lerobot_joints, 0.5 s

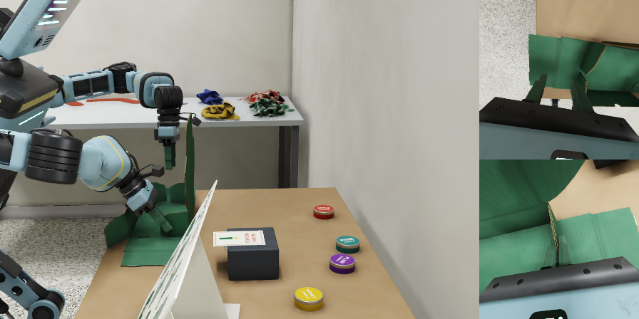R joints 121 32 -110 118 43 -74 98, 533 -114 34, 59 1 -81, 2 -100 0, 2. L joints 128 47 -100 106 98 -78 55, 505 204 105, 0 -13 -99, -5 -99 13, 47. Torso joints 359. Base. Camera 729 -1391 582, -1 96 -28, 100 0 -1
{"right_j1.pos": 120.9, "right_j2.pos": 32.1, "right_j3.pos": -110.4, "right_j4.pos": 118.2, "right_j5.pos": 42.8, "right_j6.pos": -73.7, "right_j7.pos": 97.8, "right_grip.pos": 2, "left_j1.pos": 128.4, "left_j2.pos": 47.1, "left_j3.pos": -100.2, "left_j4.pos": 105.9, "left_j5.pos": 98.1, "left_j6.pos": -78.0, "left_j7.pos": 54.7, "left_grip.pos": 43, "t1.pos": 358.7, "forward.pos": 0.0, "left.pos": 0.0, "turn_left.pos": 0.0}

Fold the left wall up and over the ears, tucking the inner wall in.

{"right_j1.pos": 120.5, "right_j2.pos": 32.0, "right_j3.pos": -110.6, "right_j4.pos": 117.3, "right_j5.pos": 43.8, "right_j6.pos": -73.0, "right_j7.pos": 97.1, "right_grip.pos": 0, "left_j1.pos": 122.5, "left_j2.pos": 53.2, "left_j3.pos": -102.5, "left_j4.pos": 104.2, "left_j5.pos": 93.5, "left_j6.pos": -73.6, "left_j7.pos": 49.2, "left_grip.pos": 40, "t1.pos": 358.5, "forward.pos": 0.0, "left.pos": 0.0, "turn_left.pos": 0.0}
